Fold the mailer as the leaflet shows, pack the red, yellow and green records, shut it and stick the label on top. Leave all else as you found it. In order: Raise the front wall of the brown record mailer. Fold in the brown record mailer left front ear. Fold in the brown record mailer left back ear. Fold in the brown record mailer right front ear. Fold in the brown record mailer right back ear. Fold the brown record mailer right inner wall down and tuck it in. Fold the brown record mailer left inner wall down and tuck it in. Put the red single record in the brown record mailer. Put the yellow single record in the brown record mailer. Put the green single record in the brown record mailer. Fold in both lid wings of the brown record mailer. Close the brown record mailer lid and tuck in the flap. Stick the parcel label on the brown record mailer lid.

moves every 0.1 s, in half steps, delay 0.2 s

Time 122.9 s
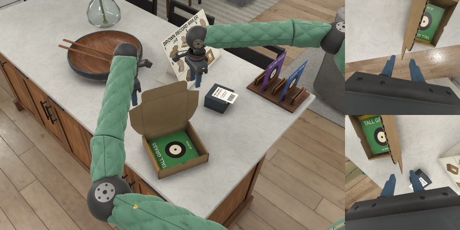C547 R522716491501600499460501592038e649654482 L459715464500600499540499408038e459683338

R504530500e481524500 L504528500
R506524499502500501500e481524500 L506524499
R507516497 L506514499
R504502498
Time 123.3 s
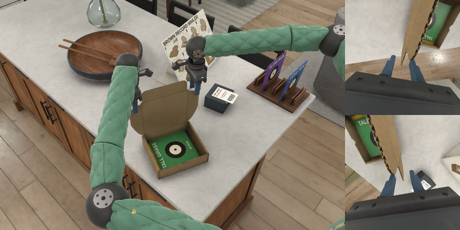C547 R522724490500600500462500592038e649656483 L458724464500600500540500408038e459685337

hold
R503496499500500500462 L503496499500500500462
hold
hold
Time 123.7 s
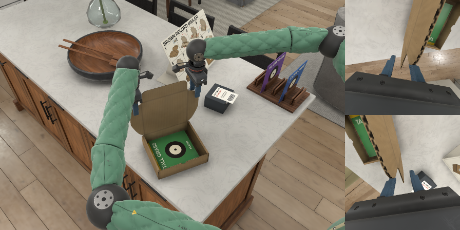C547 R522725490500600500462500592038e649657483 L458725464500600500540500408034e459686337

L506498499
hold
hold
hold
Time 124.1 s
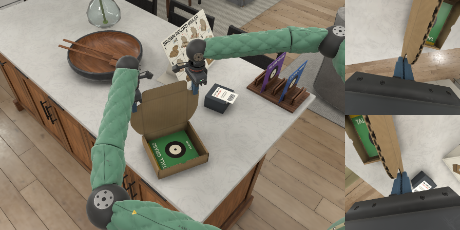C547 R522726490500600500462500592002e649657483 L459725464500600500540499408002e459686337

hold
L504498500502498501500
R504496498502508501500 L506498499502494501500
R504496493502518501500 L505498496502486501500
R505496492502528501500 L507498493502476501500
R505496489502536501500 L508498491502466501500
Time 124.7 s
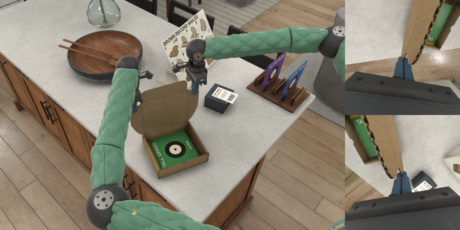C547 R522726490500600500465500594002e649656483 L459725463500600500543500410002e458686337

R504496486502538501500e483504496 L511498490502462501500
R504498486502540501500e484498495 L511498490502458501500
R504498486501540503500 L514498490503458499500
R502498485501540503500 L514498490503458499500
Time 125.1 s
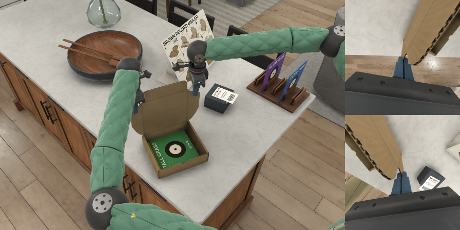C547 R523726488500600501489499599002e650655483 L460725462500600501563501422002e458687334

R501498487501540503500 L513498491503460499500
R501498487501542503500 L514498492503460499500e503506507
R500498486502542504500 L515498491503460499500e502504504
R501498484503542502500 L515498491503458499500
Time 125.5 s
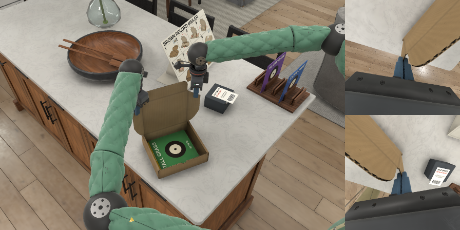C547 R523726485500600502518498598002e650653482 L462725460499600502582502443002e457688332

R501498484502540504500 L517498492504458500500
R501498484502540504500e481502493 L517498492504460500500
R501498484504540505500e479498492 L518500490506460499500e501512503
R499498483504540505500e477498492 L518500490506460499500
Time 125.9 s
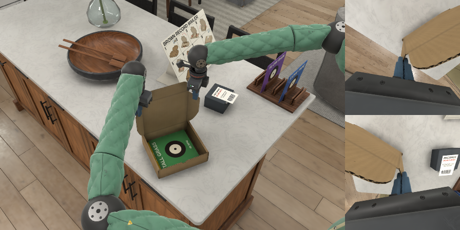C547 R522726482499600504545497589002e649650482 L464726458498600504595503469002e456689330

R500500481506540506500 L519500488507460500500
R500500481507540507500 L520502487509460501500
R502502478509536508500 L521502485512462500500
R502502475511538509500 L521504482514462500500
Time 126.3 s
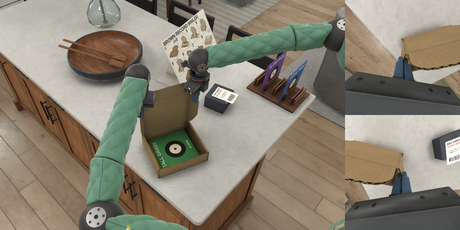C547 R522726479497600508569496573002e649647480 L467726456496600508600504497002e454690325

R504504472511536512500e485492493 L522506481516466501500
R505506470513534513500e484488492 L522508476519466500500
R510510466518530516500 L524512473523470501500
R512514463523526517500 L525516468527474503500
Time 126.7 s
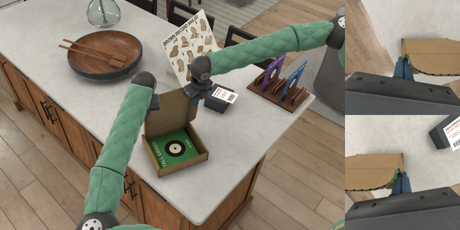C547 R521728473493598518585497552002e649643479 L471728452492598518597503523002e452693317

R514520459526522519500 L525522464532476506500
R515524458528518520500 L525526461532480506500
R516530456530514519500e468492487 L523532460533488507500
R517532459533510519500e458496485 L520536461537494509500
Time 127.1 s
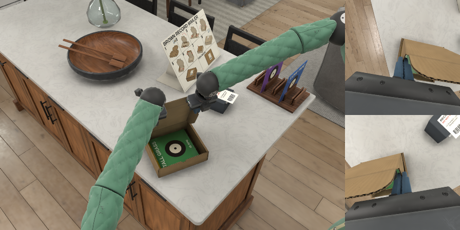C547 R523732466485592536593501536002e647638477 L475731446485592536591499541002e450699303

R517536461533504516500e452506486 L517538461535498513500
R518542464535500515500e445516486 L516542463535500515500
R519544470536498514500e440520483 L516546467534502517500
R518546471536498514500e433530483 L515548469534502517500
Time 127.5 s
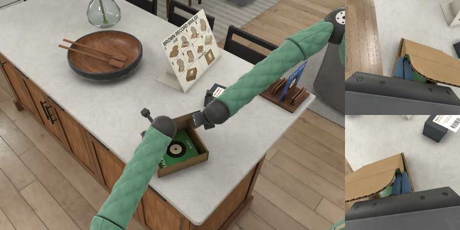C547 R526740457476578558594505532002e639637473 L479739438476578558590495544002e450706285

R516546475536498511500e426534479 L513548473533502519500
R515548476536498511500e433560490 L511550476531504518500
R512544481532498509500e450584504 L508546479528504515500
R510534488526498507500 L507538485522502514500
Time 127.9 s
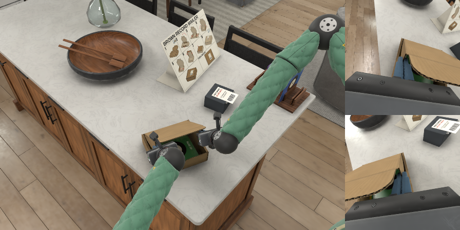C547 R529750452469558576593504536002e625643470 L481749432468557576591496541002e452715272

R509524494519500507500 L506528490515500510500
R508516495513500506500 L506518494510500506500
R505506496 L505510496
L504502498500500500500
